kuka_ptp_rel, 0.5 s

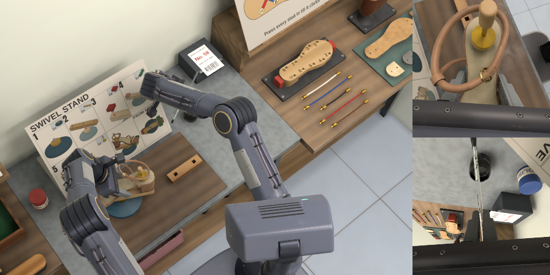R joints 1 64 4 53 -65 74 -80, 660 -326 965, 7 -60 -80, 96 25 -10, 5. L joints -12 60 -5 74 16 58 66, 527 10 926, -21 -45 -87, -90 43 0, 52. Torso joints 589. Base. Camera -161 325 2590, 35 -32 -88, -62 -78 4

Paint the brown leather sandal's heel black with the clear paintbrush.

R: PTP_REL {A1 -0.35, A2 11.01, A3 9.64, A4 -21.41, A5 19.43, A6 21.46, A7 -4.75}
R: GRIP(0.0)
L: PTP_REL {A1 0.00, A2 -0.03, A3 0.00, A4 0.05, A5 0.00, A6 -0.03, A7 -0.01}
L: GRIP(32.5)
